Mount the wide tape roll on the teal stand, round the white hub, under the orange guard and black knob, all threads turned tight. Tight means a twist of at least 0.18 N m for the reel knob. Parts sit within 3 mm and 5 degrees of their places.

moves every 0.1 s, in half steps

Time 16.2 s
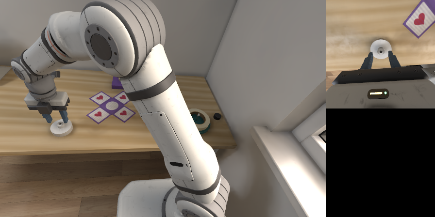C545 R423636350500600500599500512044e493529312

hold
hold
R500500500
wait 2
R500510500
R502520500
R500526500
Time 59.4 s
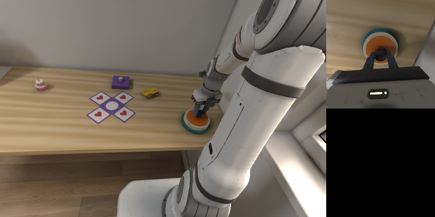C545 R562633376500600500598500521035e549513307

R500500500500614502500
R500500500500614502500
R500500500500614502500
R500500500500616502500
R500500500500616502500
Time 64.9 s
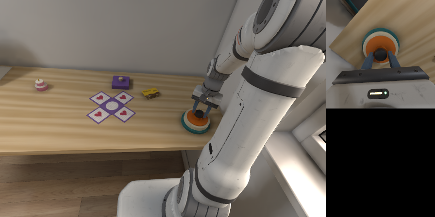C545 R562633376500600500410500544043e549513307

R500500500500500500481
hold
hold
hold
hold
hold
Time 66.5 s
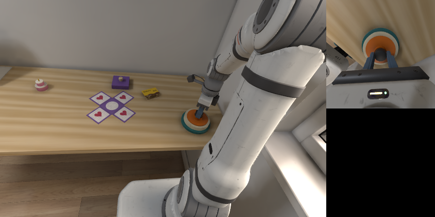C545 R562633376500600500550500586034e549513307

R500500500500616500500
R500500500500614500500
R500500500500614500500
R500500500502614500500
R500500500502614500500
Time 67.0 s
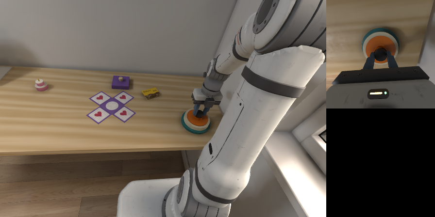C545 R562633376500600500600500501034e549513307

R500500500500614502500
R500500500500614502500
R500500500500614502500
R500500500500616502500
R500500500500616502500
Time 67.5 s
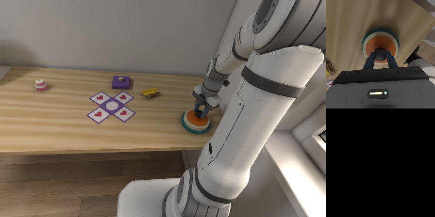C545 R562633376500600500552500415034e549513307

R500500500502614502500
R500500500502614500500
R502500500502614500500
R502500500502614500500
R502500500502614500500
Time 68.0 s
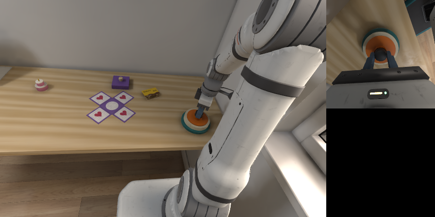C545 R562633376500600500455500411034e549513308

R500500500502616500500
R500500500502616500500
R500500500500614500500
R500500500500606500500
R500500498500568500500
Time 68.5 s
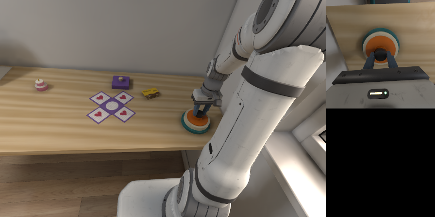C545 R562633376500600500401500488034e549513308

R500500498500528500500
hold
hold
R500500498500498500510
R500500498500498500508
hold
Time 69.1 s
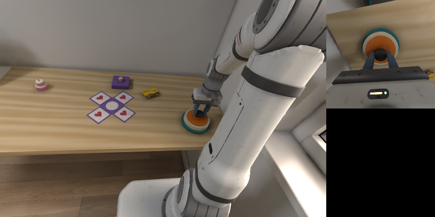C545 R562634376500600500400500493040e549513307

R500500500
R500500502500492500500
R500500500500454500500
R500500500500412500500
R500500500500392500500
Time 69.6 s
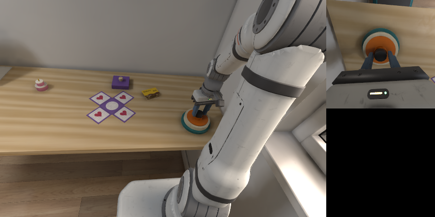C545 R562634376500600500407500463042e549513308

R500500500500388500500
R500500500500386500500
R500500500500384500500
R500500500500384500500
R500498500500386500500
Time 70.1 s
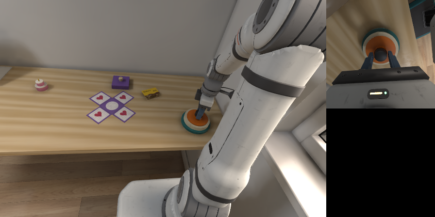C545 R562634376500600500484500401042e549513308

R500498500500386500500
R500500500500386500500
R500500500500386500500
R500500500500386500500
R500500500502386498500
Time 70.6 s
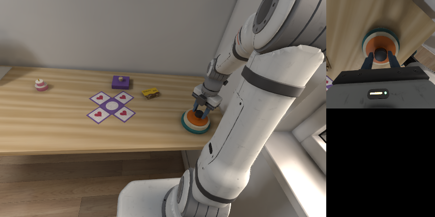C545 R562634376500600500576500435042e549513308

R500500500502386498500
R500500500500386500500
R500500500498386500500
R500500500500386500500
R500498500500384498500
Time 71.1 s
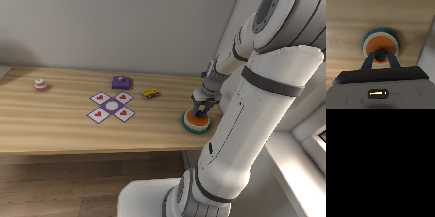C545 R562634376500600500595500531042e549513308

R502498498500386498500
R500500500500386500500
R500500500500386500500
R500500500500386500500
R500500500500386500500
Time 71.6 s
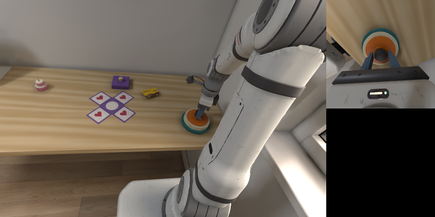C545 R562634376500600500522500598042e549513308

R500500500500386500500
R500500500502386500500
R500500500502384500500
R500500500500384498500
R500500500500394498500
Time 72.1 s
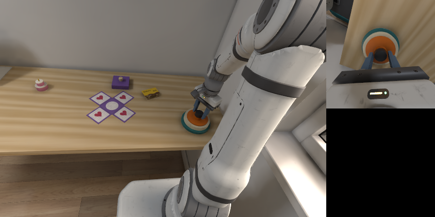C545 R562634376500600500427500569042e549513308

R500500500500432500500
hold
R500498500500496500500
R500498500500500500482
hold
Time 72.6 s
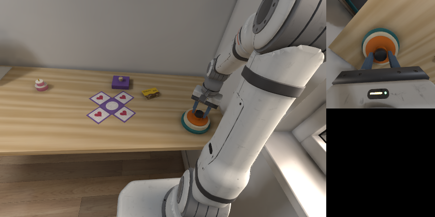C545 R562633376500600500410500544041e549513308

hold
hold
R500500500500508500490
R500500500500544500490
R500500500500586500500
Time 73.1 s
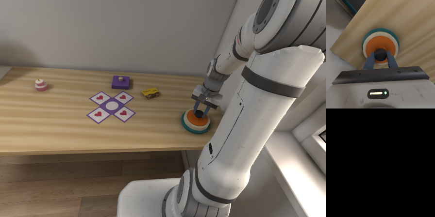C545 R562633376500600500416500555034e549513307

R500500500500608500500
R500500500500612500500
R500502500500612500500
R500502500500612502500
R500502500500612502500
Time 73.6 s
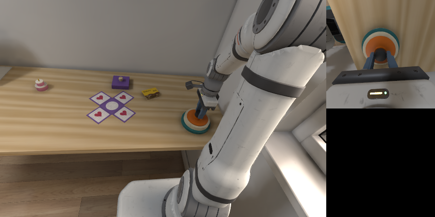C545 R562634376500600500500500600034e549513308

R500502500500612500500
R500502500500612500500
R500502500500612500500
R500502500500614500500
R500502500500614502500
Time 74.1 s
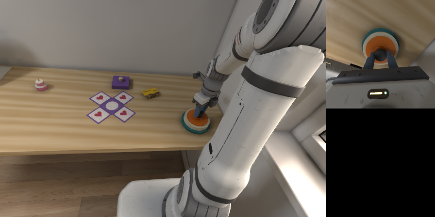C545 R562634376500600500585500553034e549513308

R500502500500612502500
R500502500500612502500
R500502500500612502500
R500502500500612502500
R500502500500612502500
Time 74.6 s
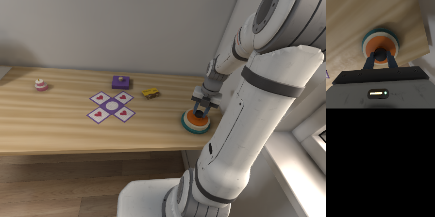C545 R562634376501600500590500457034e549513308

R500502500500612502500
R500502500500612502500
R500502500502608502500
R500502500502584502500
R500504500502558500500
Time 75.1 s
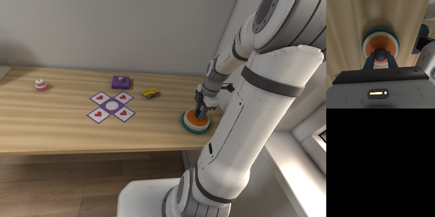C545 R562634376500600500520500402034e549513308

R500504500502542500500
R500506500502538500500
R500506500500538502500
R500508500500538502500
R500508500500540500500
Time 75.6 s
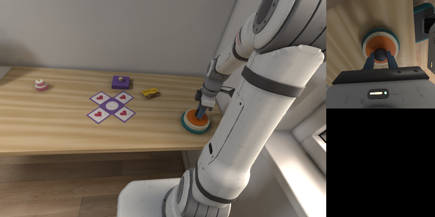C545 R562634376500600500484500401034e549513308

R500508500500536500500
R500508500500524500500
hold
hold
hold
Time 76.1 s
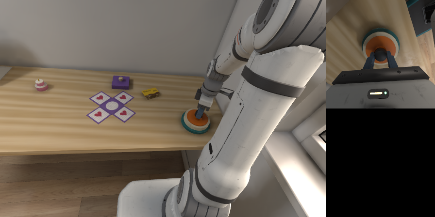C545 R562634376500600500467500406034e549513308

R500508500500516500500
R500508500500532500500
R500508500500540500500
R500508500500538500500
R500508500500526500500
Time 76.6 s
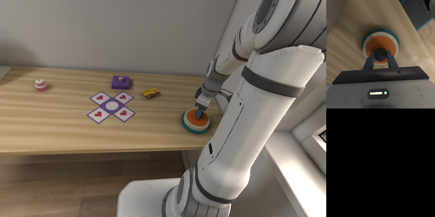C545 R562634376500600500446500416035e549513308

R500506500
hold
hold
R500504500500502500516
R500502500500502500521
hold
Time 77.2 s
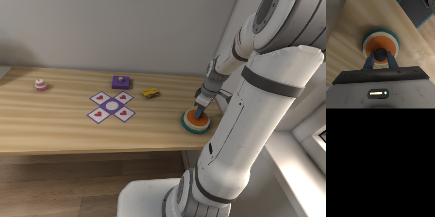C545 R562634376500600500442500418040e549513308

R500500500
hold
hold
hold
R500482500500500500514
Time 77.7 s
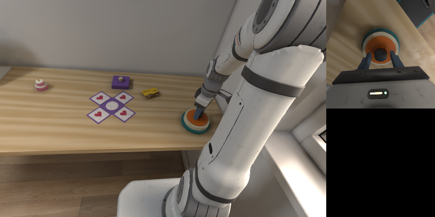C545 R562634376500600500442501419055e549513308

R500460500
R500432498
R500414498
R500412500
R500422500
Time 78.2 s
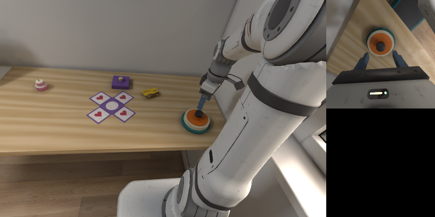C545 R562617376500600501442501419069e547511297

R500444500
R500464498
R500484500
hold
R500500500
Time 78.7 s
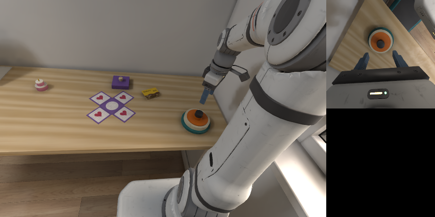C545 R562608376500600500442501419069e546511293

hold
hold
hold
hold
hold
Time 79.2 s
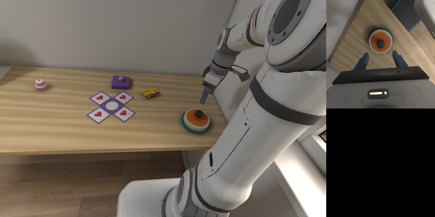C545 R562608376500600500442501419069e546511293

hold
hold
hold
hold
hold
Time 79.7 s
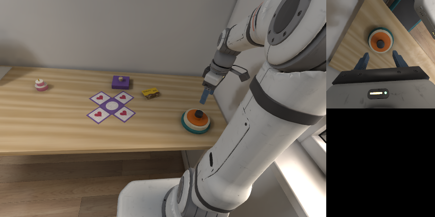C545 R562608376500600500442501419069e546511293

done
